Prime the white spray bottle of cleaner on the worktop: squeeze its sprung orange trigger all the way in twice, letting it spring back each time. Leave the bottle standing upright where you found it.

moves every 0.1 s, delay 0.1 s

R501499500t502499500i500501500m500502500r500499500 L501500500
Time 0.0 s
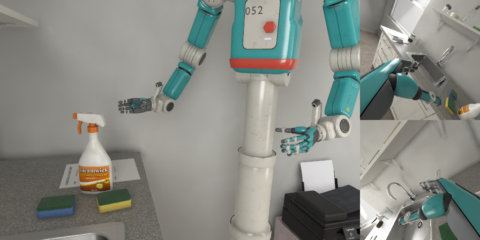C513 R462533451491493401400500509063t510492581i514569582m503570583r492570580l481569568e511494489 L560543401402507518517486598063t510508581i514431582m503430583r492430580l481431568e615496435

Rt501492497i501512494m500515496r500490500l500492504
Rt501488494i502513493m500518494r500481501l499488505
Rt500489495i502512493m500516494r499478501l498480505
Ri502510493m500509495r500477496l500478503
Ri501508494r501478493l503479499
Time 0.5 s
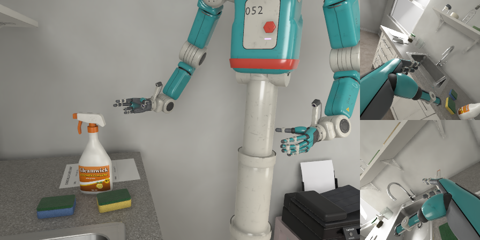C513 R462533451491493401400500509063t511482577i516581577m502589577r491549581l480552573e511494490 L560543402402507518516486598063t510508581i514431582m503430583r492430580l481431568e615496435

Rm500502499r502480490l506481496
Rr502483487l506485494
Rr502487486l505490494
Rr501492488l503494494
Rr501497490l502496495
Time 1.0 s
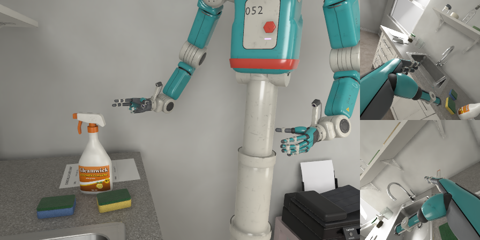C513 R462533451491493401400500509063t511482577i516586573m502592575r494520563l487526567e511494490 L560543402402507518516486598063t510508581i514431582m503430583r492430580l481431568e615496435

Rr500499492l502497495
Rr500501493l502498494
Rr500501493l502498494
Rr500502494l501499494
Ri500501499r500501497l501499494
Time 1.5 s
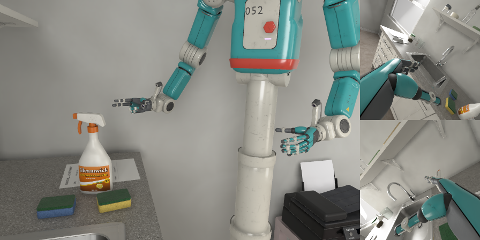C513 R462533451491493401400500509063t511482577i516586573m502592575r494520550l488521558e511494490 L560543402402507518516486598063t510508581i514431582m503430583r492430580l481431568e615496435

R502500499l501500494
Rl501500494
Rl501500494
R501499500l500501494
Rl500501495
hold
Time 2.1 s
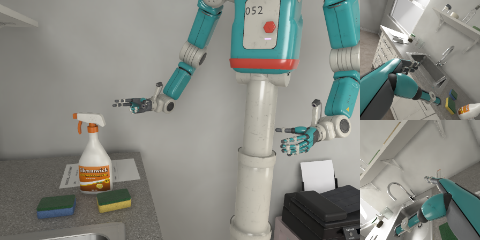C513 R463533451491493401400500509063t511481577i516586573m502592575r494520548l488520548e511494490 L560543401402507518516486598063t510508581i514431582m503430583r492430580l481431568e615496435

L501501499
L501502499
Re502502507 L501504500e502504498
R501499500e504503511 L501506500e504507498
Re504504511 L501508500e503508498
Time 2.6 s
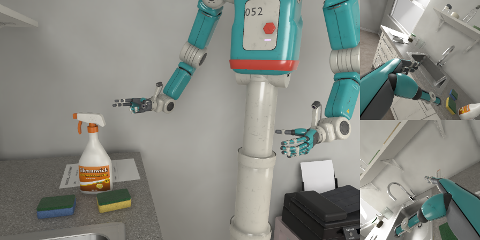C513 R463533451491493401400500509063t511481576i516586573m502592575r494520548l487521545e511494491 L560545401402507518516486598063t510508581i514431582m503430583r492430580l481431568e615497434

Re503503510 L501509500e502509498
Re503504511 L501511500e501511498
Re504505511 L501513500e501512498
R501499499e505506512 L501514500e502514498
Re505507512 L501515500e502515498
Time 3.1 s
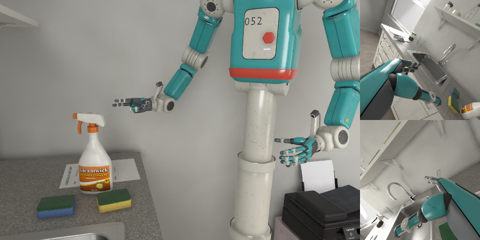C513 R463533451491493401400500509063t511481576i516587572m502592575r494520548l487521545e513497497 L560551401402507518516486598063t510508581i514431582m503430583r492430580l481431568e616503433

Re504507512 L501516500e502517498
Re504508512 L501518499e501518498
Re505509512 L500519499e501519499
Re505509511 L500520500e501520499
R500499500e505509510 L501520500e501520498
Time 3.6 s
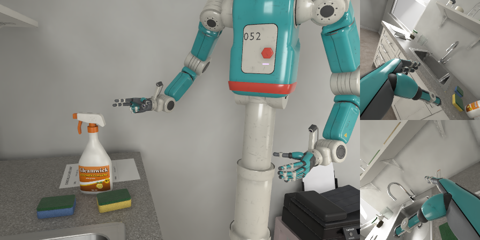C513 R463533451491493401400500509063t511481576i516587572m502592575r494520548l487521545e515501503 L560560401402507518516486598063t510508581i514431582m503430583r492430580l481431568e617512432

Re505509509 L501521499e500520497
Re504510509 L501522499e499521497
R501499499e504510508 L501523500e499521498
Re505510507 L501523500e499521498
Re505510507 L500523499e498521497
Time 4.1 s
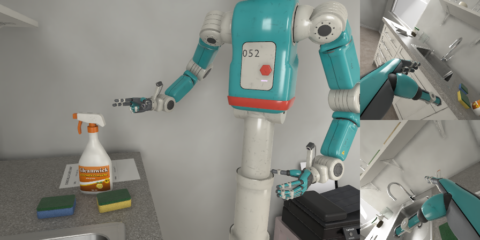C513 R463533451491493401400500509063t511481576i516587572m502592575r494520548l487521545e518506508 L560573402402507518516486598063t510508581i514431582m503430583r492430580l481431568e616523431

Re504511506 L500522499e499521498
Re504511506 L501521500e501520499
Re505511505 L501520500e502520499
Re505512505 L501521499e501520498
Re506514504 L501520499e501520498
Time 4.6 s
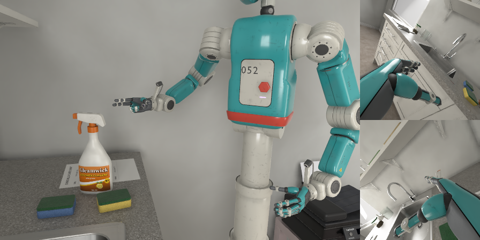C513 R463533451491493401400500509063t511481576i516587572m502592575r494520548l487521545e520512512 L560584402402507518516486598063t510508581i514431582m503430583r492430580l481431568e616535430

Re508517502 L500520500e501520499
Re510520501 L500520500e501520499
Re509521500 L501520499e501520499
Re508520500 L501519499e502519499
Re506519500 L500517500e503518499
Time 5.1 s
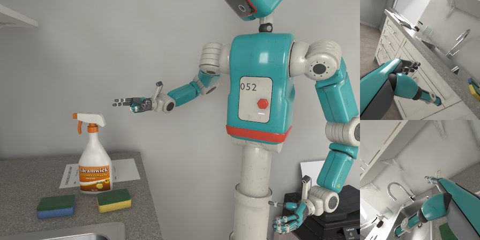C513 R463533451491493401400500509063t511481576i516587572m502592575r494520548l487521545e525521513 L560596401402507518516486598063t510508581i514431582m503430583r492430580l481431568e617546429

R501500499e505518500 L500516500e504517500
Re504516500 L501515499e503516500
Re502513500 L501513499e502514499
R500500500e502511500 L500512500e501512498
Re501510500 L500511500e500510498
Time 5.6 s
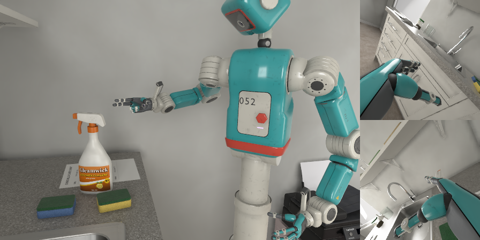C513 R463533451491493401400500509063t511481576i516587572m502592575r494520548l487521545e527530513 L560604401402507518516486598063t510508581i514431582m503430583r492430580l481431568e618555428

Re501509500 L500509499e500509499
L500507499e500507499
L501505500e500505499
R501501499 L501503500e500503498
L500502500
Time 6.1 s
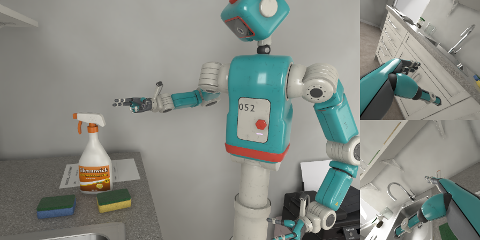C513 R463533451491493401400500509063t511480576i516587572m502592575r494520548l487521545e528534513 L560608401402507518516486598063t510508581i514431582m503430583r492430580l481431568e619559428

hold
hold
R504500513501499501500e513505497
R508503527503497502500e523505496
R502509532504497501500
R489512531504497501500
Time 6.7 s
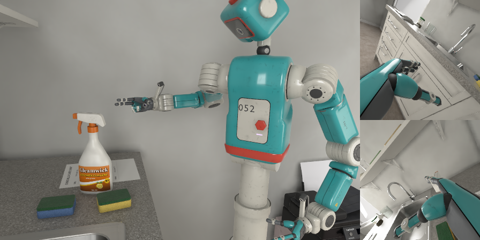C513 R464534457493495400400498507063t511480576i516587572m502592575r494520548l487521545e533535512 L560608401402507518516486598063t510508581i514431582m503430583r492430580l481431568e619560427

R477515525504496501500
R468518518504497502500
R463519511503498501500
R463518506502498501500
R463517504502498501500 L501500499
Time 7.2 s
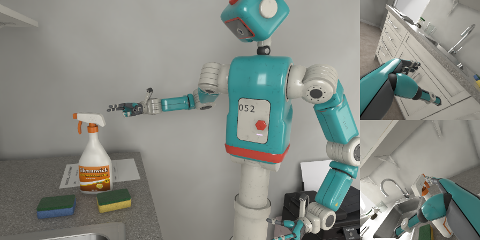C513 R451542469499501400400496501063t511480576i516587572m502592575r494520548l487521545e521538511 L560608402402507518516486598063t510508581i514431582m503430583r492430580l481431568e619560427

R462517502502499501500
R462517501502499501500
R462517500502499500500
R473512500502500500500
R489505500
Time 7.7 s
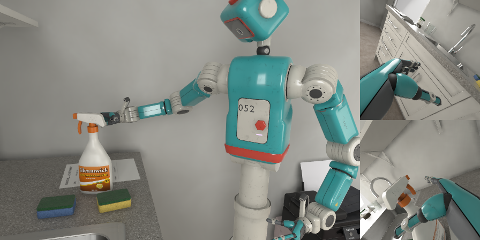C513 R431552470503504400400494497063t511480576i516587572m502592575r494520548l487521545e498540502 L560608402402507518516486598063t510508581i514431582m503430583r492430580l481431568e619560427

hold
R502499501
hold
hold
R501499494
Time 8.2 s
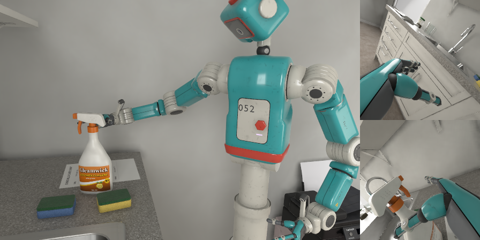C513 R427553470503505400400494497063t511480576i516587572m502592575r494520548l487521545e494540499 L560608401402507518516486598063t510508581i514431582m503430583r492430580l481431568e619560427

R501499485
R501499479500499500500
R501499477
R501499478
R501500480
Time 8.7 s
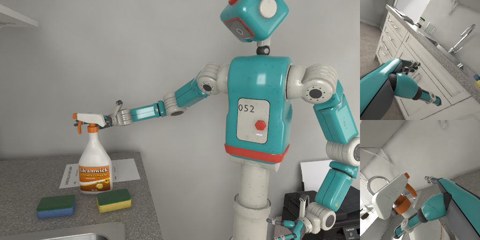C513 R427553462504505400400494496063t511480576i516587572m502592575r494520548l487521545e495541499 L560608401402507518516486598063t510508581i514431582m503430583r492430580l481431568e619560427

R502500484
R502500488
R502500493
hold
R501499500
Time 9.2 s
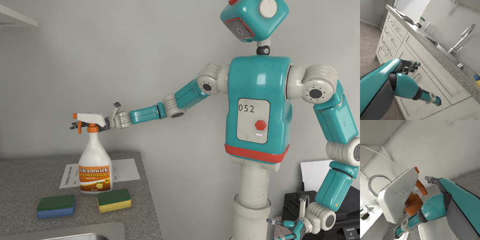C513 R427553454504505400400494496063t511480576i516587572m502592575r494520548l487521545e495542498 L560608401402507518516486598063t510508581i514431582m503430583r492430580l481431568e619560427

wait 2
Ri500499500
Rt500503501i500495503m501496502r500501500
Rt499507504i500490507m501489506r500502499l500501499
Rt499510505i500487507m501482507r499504496l500502497
Rt499509504i500490505m501483505r499504495l500502497
